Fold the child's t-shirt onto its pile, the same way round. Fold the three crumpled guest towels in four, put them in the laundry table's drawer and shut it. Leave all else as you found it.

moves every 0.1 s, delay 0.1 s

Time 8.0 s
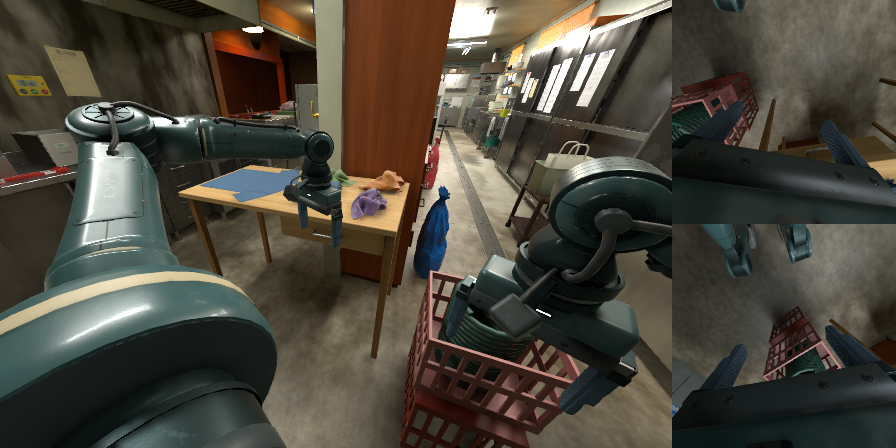C530 R555577289500600501429500570110e607533236 L492582369500600500429500571110e427519330 E545530

hold
R500498500 L500499500
R500494500e500494500 L500495500e500494500
R500489500e500488500 L500488500e500488500
R500484500e500484500 L500483500e500483500
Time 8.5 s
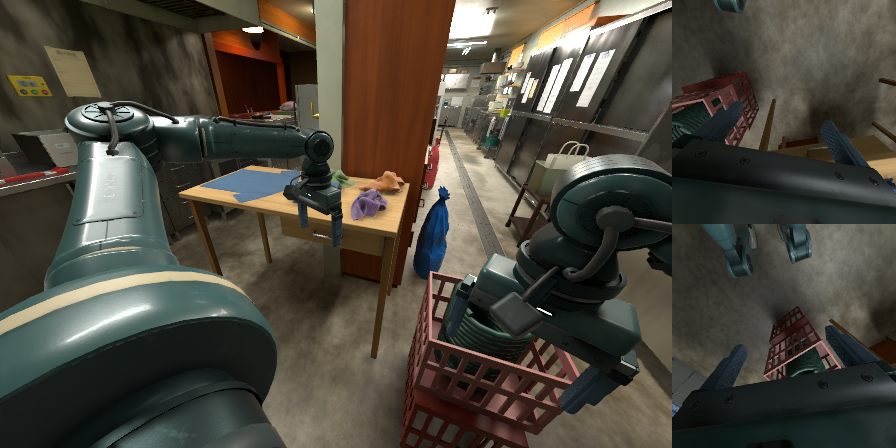C530 R555577289500600501429500570110e607533236 L492581369500600500429500571110e427519330 E545530

R500480500e500481500 L500480500e500481500
R500476500e499478500 L500476500e500479499
R500476500e499478500 L500476500e500479499
R500479500e500480500 L500479500e500480500
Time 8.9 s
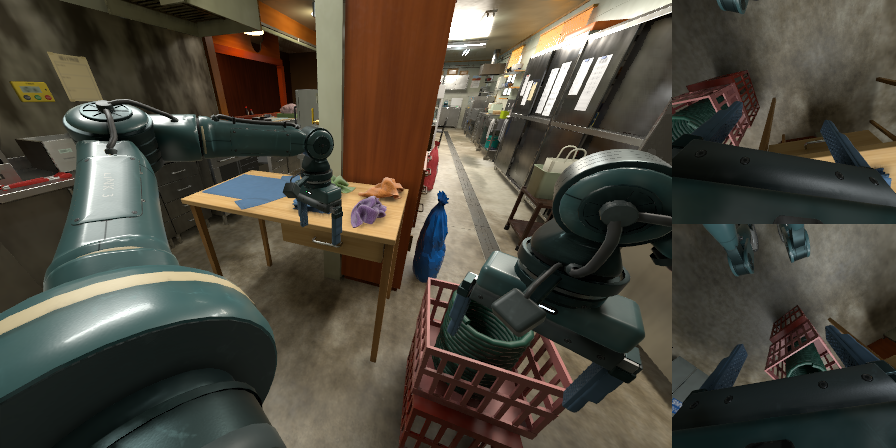C530 R555575289500600501429500570110e607532236 L492580369500600501429500571110e427519330 E545530

R500481500e500481500 L500481500e500480500
R500482500e500481500 L500482500e500481500
R500481500e500481500 L500481500e500481500
R500482500e500481500 L500482500e500482500
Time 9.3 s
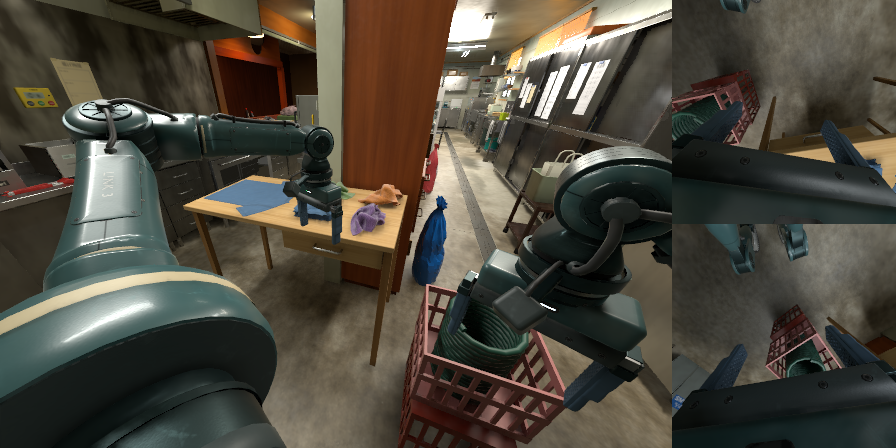C530 R555575289500600501429500570110e607532236 L492580369500600500429500571110e427519330 E545530

R500482500e500482500 L500482500e500482500
R500483500e500482500 L500482500e500482500
R500483500e500482500 L500482500e500482500
R500483500e500483500 L500483500e500482500
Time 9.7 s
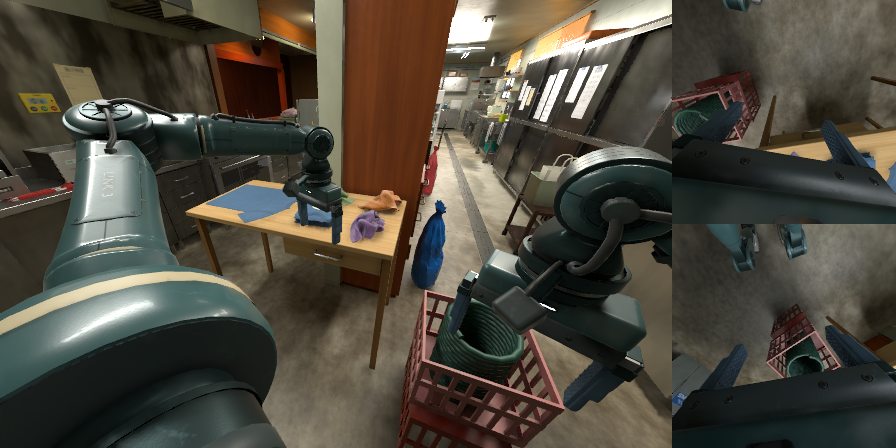C530 R555576289500600501429500570110e607532236 L492580369500600500429500571110e427519330 E545530

R500481500e500482500 L500482500e500482500
R500482500e500482500 L500482500e500482500
R500482500e500482500 L500482500e500482500
R500483500e500483500 L500483500e500482500
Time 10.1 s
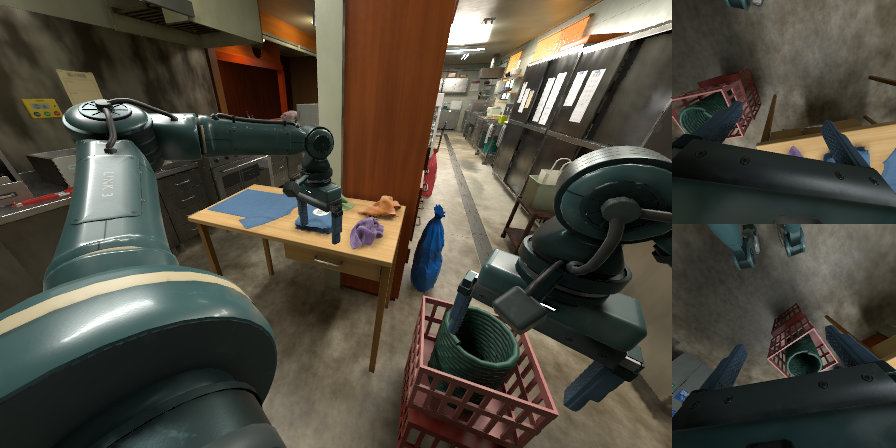C530 R555575289500600501429500570110e607532236 L492580369500600500429500571110e427519330 E545530

R500482500e500482500 L500482500e500482500
R500482500e500482500 L500482500e500482500
R500482500e500482500 L500483500e500483501
R500483500e500482500 L500483500e500482501
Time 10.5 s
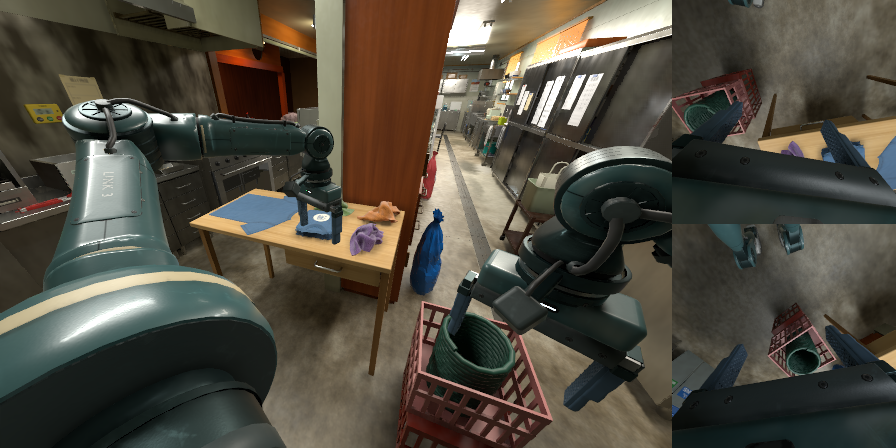C530 R555575289500600501429500570110e607532236 L492580369500600500429500571110e427519330 E545530

R500486500e501483500 L500486500e500482501
R500491500e501488500 L500491500e500487501
R500496500 L500496500e500494500
hold
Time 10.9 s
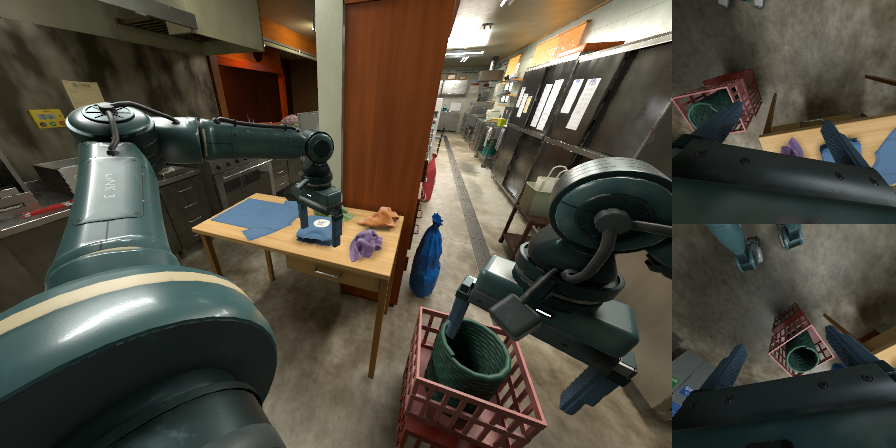C530 R555578289500600501429500570110e607534236 L492582369500600500429500571110e427519331 E545530

hold
hold
hold
E501501
E517508
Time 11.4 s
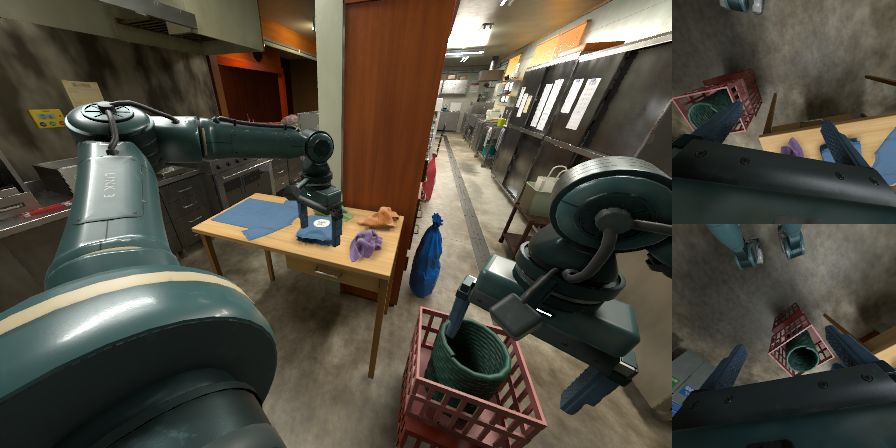C530 R555577289500600501429500570110e607533236 L492581369500600500429500571110e428519330 E545530

E545520
E576534
E594543
E593543
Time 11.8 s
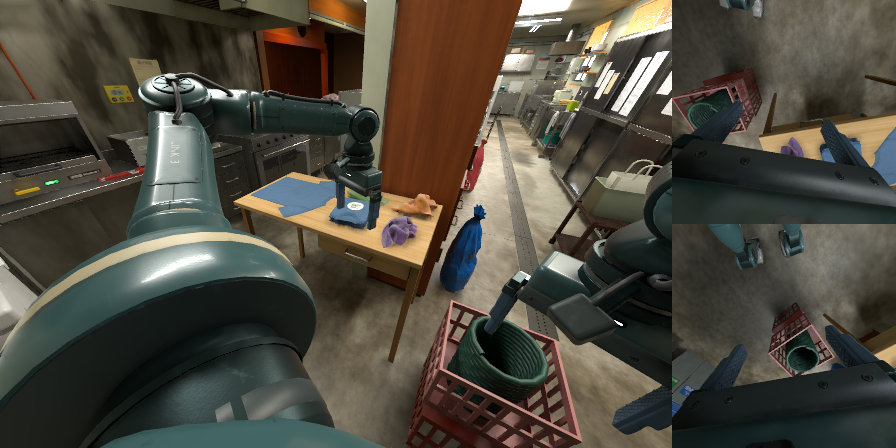C537 R569574273500600501450500587110e606530209 L530579368500600500451500587110e458516347 E560537

E570532
hold
hold
hold
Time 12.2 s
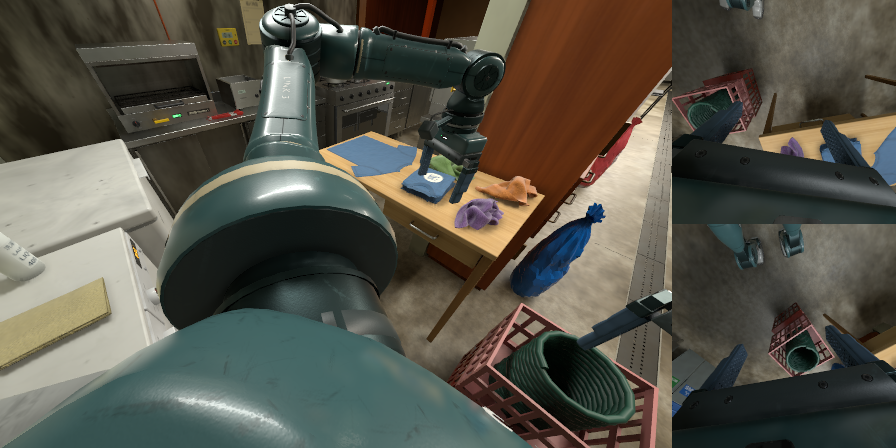C543 R579572257501600500472500596110e599528185 L563576358500600500473500596110e488514355 E574543

hold
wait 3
B501501501
B502503502
B505507505
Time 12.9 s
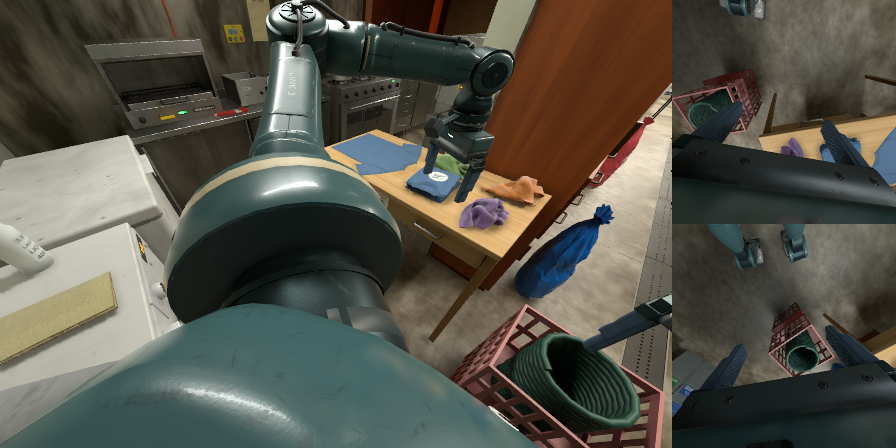C543 R579572256501600501473500596110e599528185 L563576357500600500473500596110e488514355 E574543

B508511507
B510514510
B512517512
B514520515
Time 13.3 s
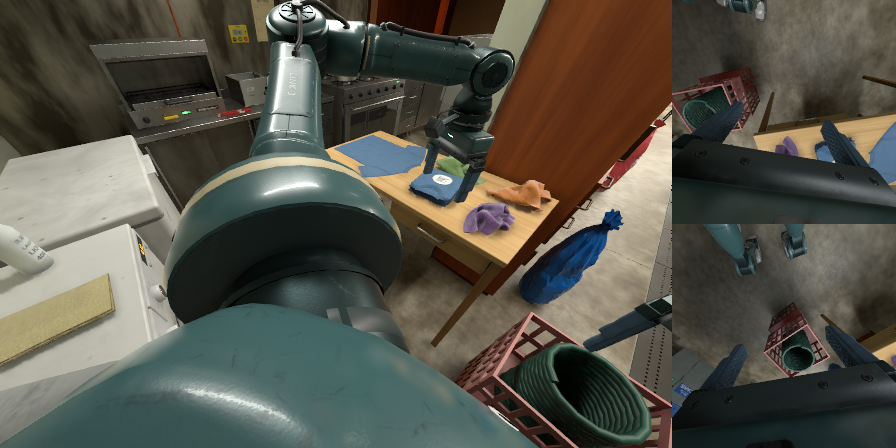C543 R579572256501600501473500596110e599528186 L563576357500600500473500596110e488514356 E574543

B516524517
B519527518
B521529520
B522531522
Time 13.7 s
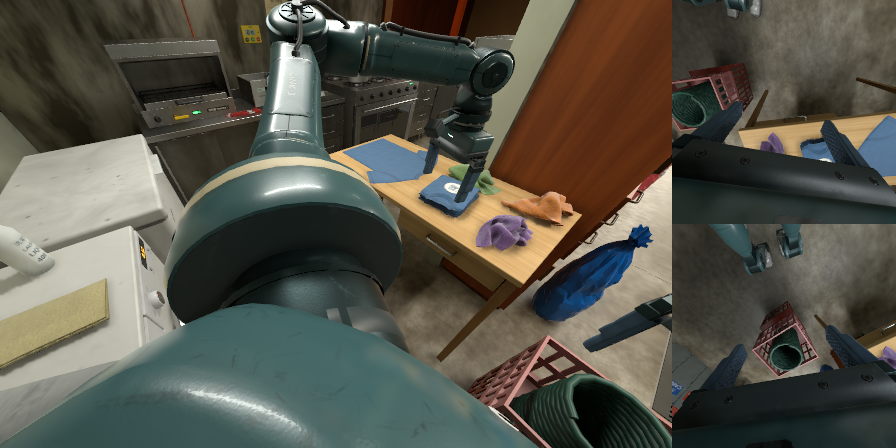C543 R579572256501600501473500596110e600528187 L563576357500600500473500596110e488514357 E574543

B523533524
B524535525
B525537525
B525538526
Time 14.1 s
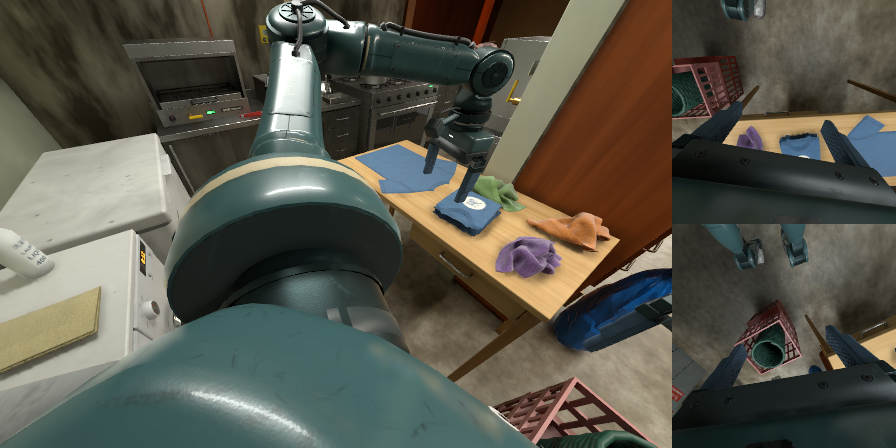C543 R579572256501600501473500596110e600528188 L563576357500600500473500596110e488514357 E574543

B526538527
B527538527
B527538527
R500500500 B526539527
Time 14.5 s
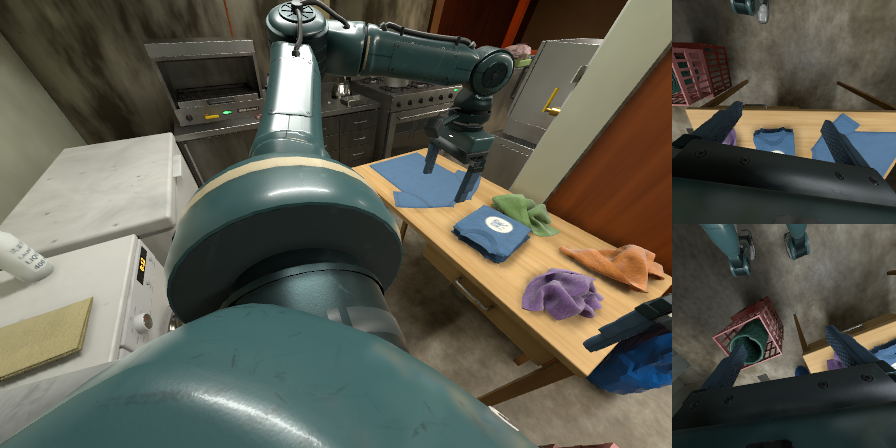C543 R579572256501600500473500596110e600528188 L563576357500600500473500596110e488514357 E574543

B525538527
B525536526
B524535525
B523534523
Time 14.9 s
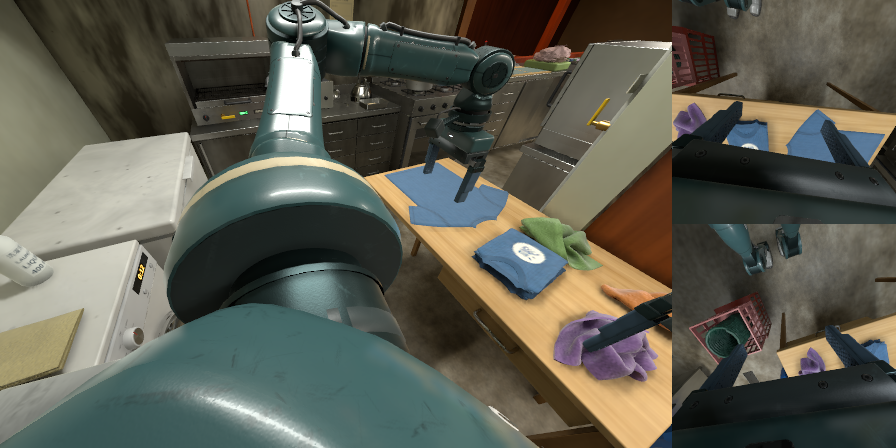C543 R579572256501600500473500596110e600528188 L563576357500600500473500596110e488514357 E574543

B522532522
B521529521
B519527519
B517524517
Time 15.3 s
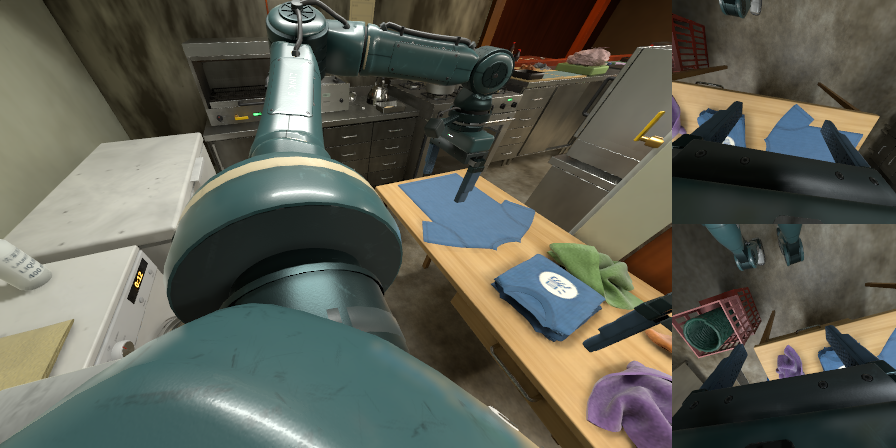C543 R579572256501600500473500596110e599528187 L563576357500600500473500596110e488514356 E574543

B515521515
B513518513
B510515510
B508511508
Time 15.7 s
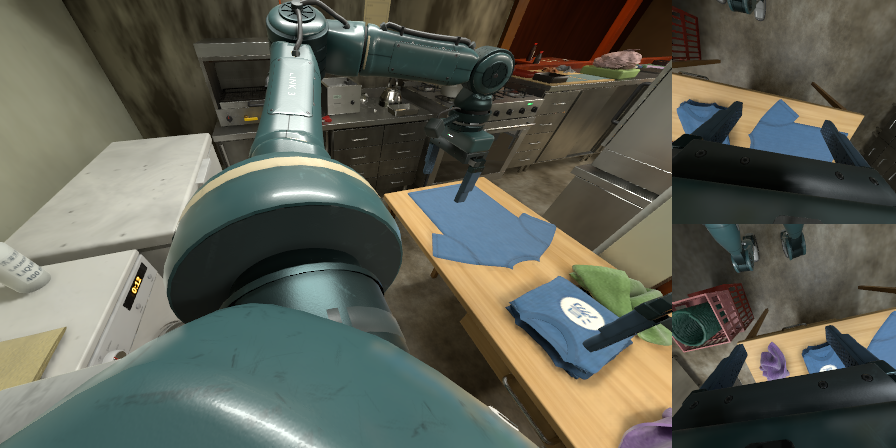C543 R579572256501600500473500596110e599528186 L563576357500600500473500596110e488514355 E574543

B506508506
hold
B501502501
B501502500
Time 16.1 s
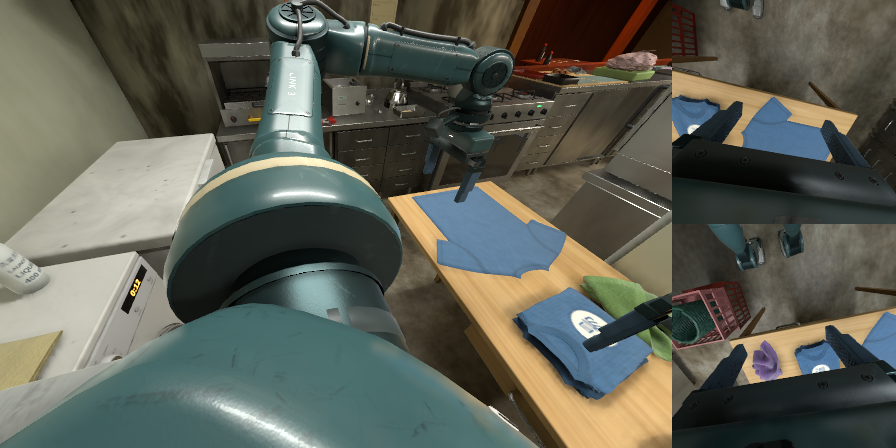C543 R579572256501600500473500596110e598528184 L563576357500600500473500596110e488514355 E574543

B501505500
B502509500
B504512500
B505515500
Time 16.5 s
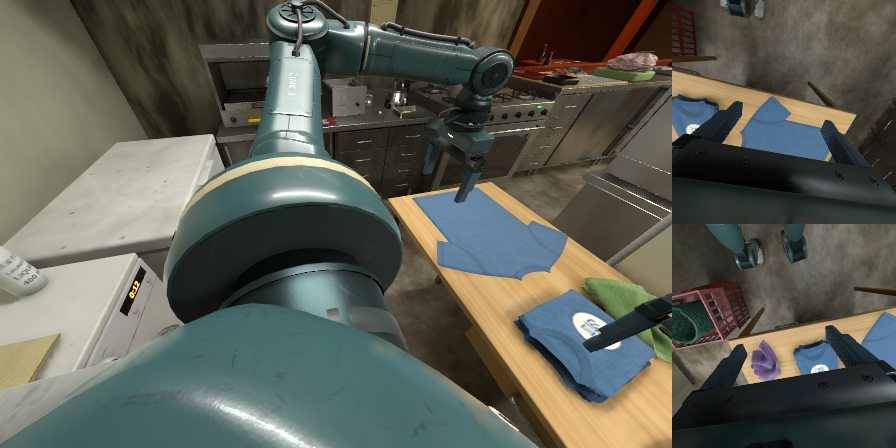C543 R579572256501600501473500596110e599528185 L563576357500600500473500596110e488514356 E574543

B505518500
B506520500
B507523500
B508525500
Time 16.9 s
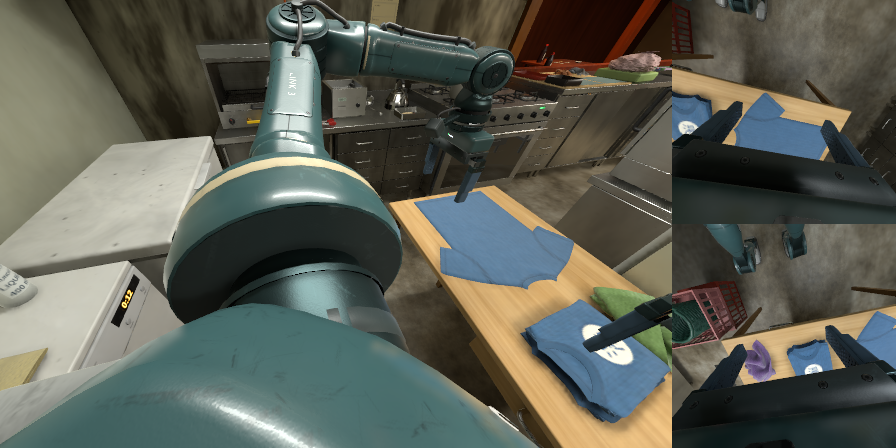C543 R579572256501600501473500596110e599528186 L563576357500600500473500596110e488514356 E574543

B508527500
B509529500
B509531500
B510533500
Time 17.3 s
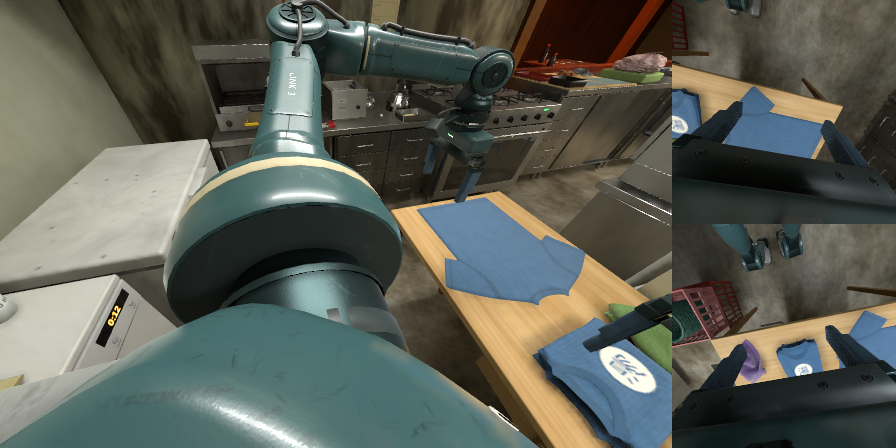C543 R579572256501600501473500596110e599528187 L563576357500600500473500596110e488514357 E574543

B510535500
B511536500
B511536500
B511537500
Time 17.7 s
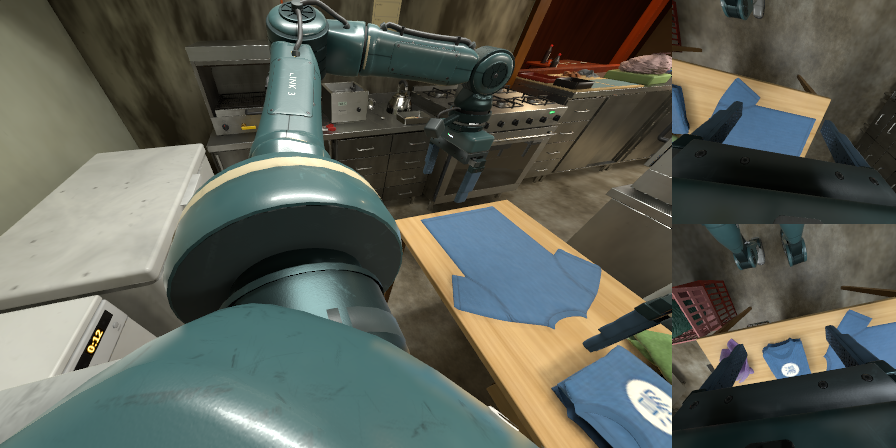C543 R579572256501600500473500596110e599528187 L563576357500600500473500596110e488514357 E574543

B511538500
B511539500
B512539500
B512538500
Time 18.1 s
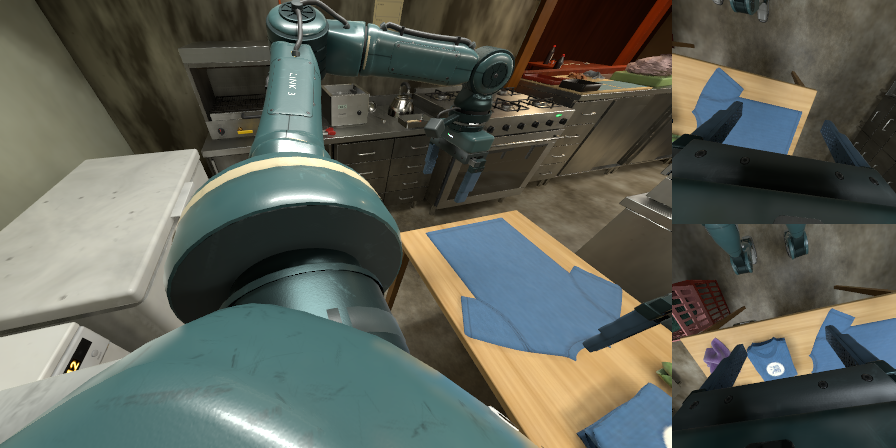C543 R579572256501600500473500596110e599528187 L563576357500600500473500596110e488514357 E574543

B511538500
B511538500
B511537500
B511535500
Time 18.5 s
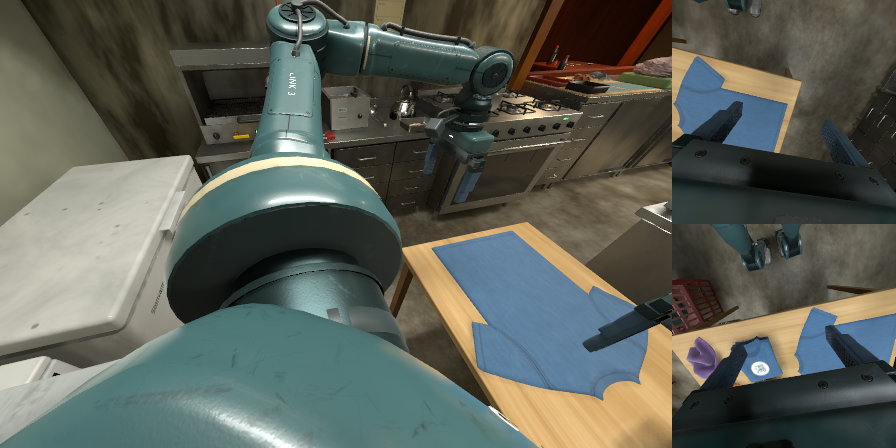C543 R579572256501600500473500596110e599528187 L563576357500600500473500596110e488514357 E574543

B510534500
B510532500
B509530500
B508529500
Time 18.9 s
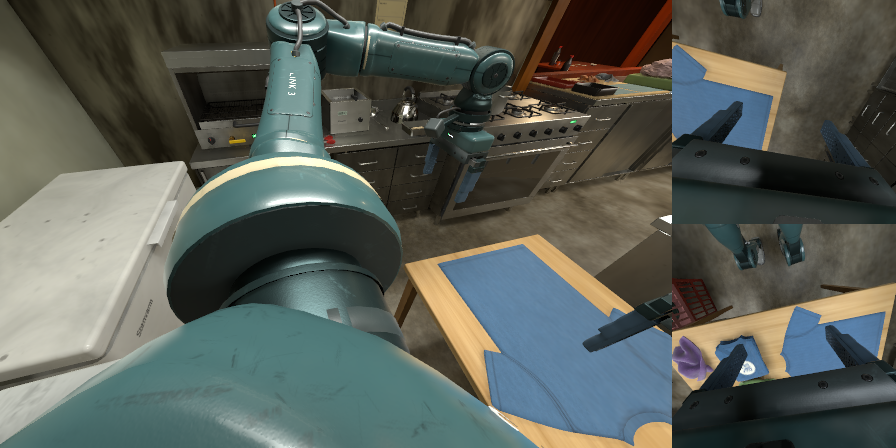C543 R579572256501600500473500596110e599528186 L563576357500600500473500596110e488514356 E574543

B508527500
B508525500
B507522500
B506519500
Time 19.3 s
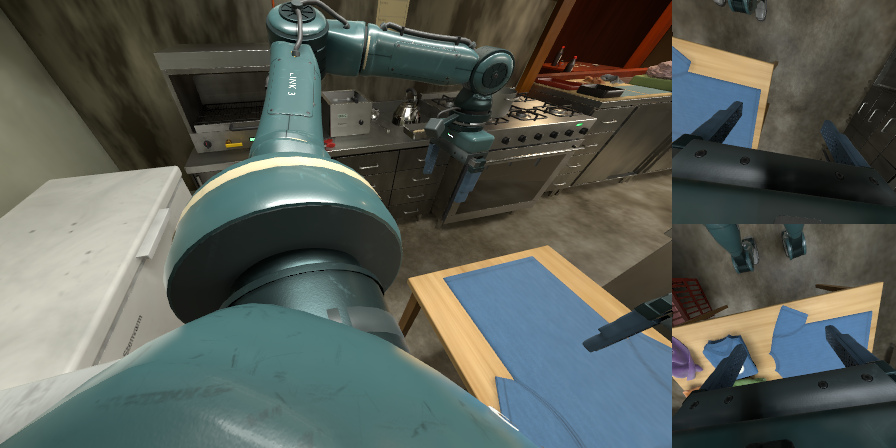C543 R579572256501600500473500596110e599528186 L563576357500600500473500596110e488514356 E574543

B505517500
B504514500
B503511500
B502508500
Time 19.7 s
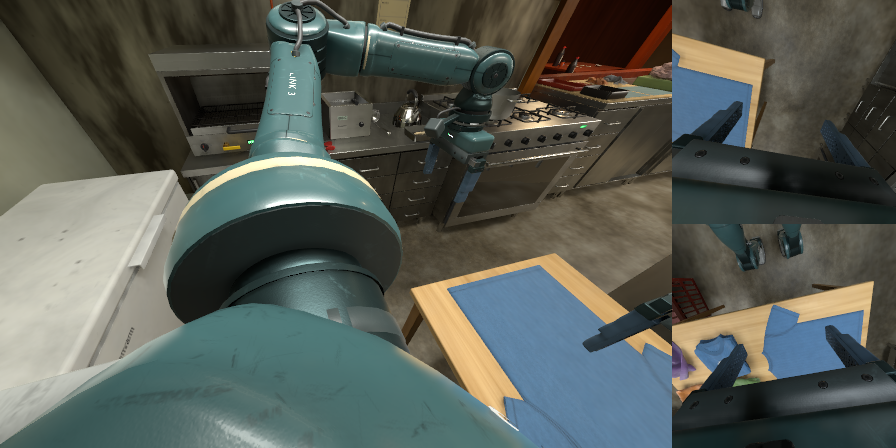C543 R579572256501600500473500596110e599528185 L563576357500600500473500596110e488514355 E574543

B501505500
hold
hold
hold
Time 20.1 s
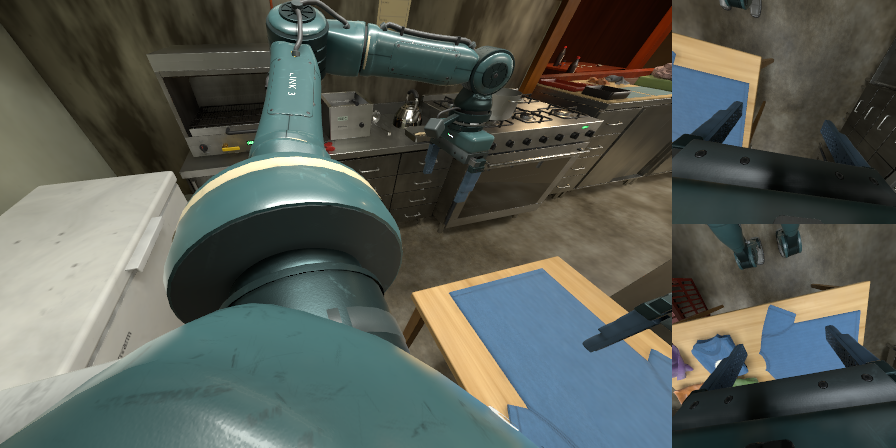C543 R579572256501600500473500596110e599528184 L563576357500600500473500596110e488514355 E574543

E495501
E477502
E448504
E415507
